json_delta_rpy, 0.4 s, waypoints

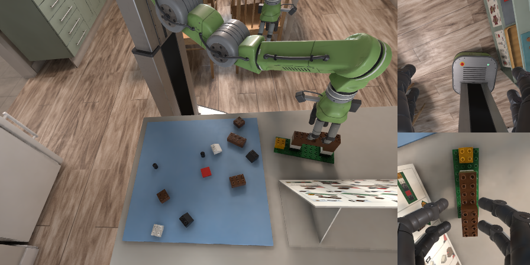R 632 -304 1004, 1 0 -100, -11 99 0, 40, tips 19 -28 146, 18 28 147, -18 28 146, -18 -28 147. L 370 118 987, 0 0 -100, 0 -100 0, 126, tips 18 74 147, 18 -74 147, -18 -74 147, -18 74 147. Base. Camera 526 -744 1565, -33 46 -83, 90 42 -13

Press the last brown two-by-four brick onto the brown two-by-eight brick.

{"right": {"position": {"x": -156.3, "y": -38.0, "z": -20.8}, "rotation": {"roll": -0.1, "pitch": 0.4, "yaw": -9.3}, "thumb": {"thumb_x": 0.0, "thumb_y": 0.3, "thumb_z": 0.0}, "index": {"index_x": 0.0, "index_y": -0.5, "index_z": -0.4}, "middle": {"middle_x": 0.0, "middle_y": 0.1, "middle_z": -0.1}, "ring": {"ring_x": 0.0, "ring_y": -0.1, "ring_z": -0.1}}, "left": {"position": {"x": -0.3, "y": -0.6, "z": 0.2}, "rotation": {"roll": 0.1, "pitch": -0.1, "yaw": 0.0}}, "base": {"forward": -0.1, "left": 0.0, "turn_left": 0.0}}
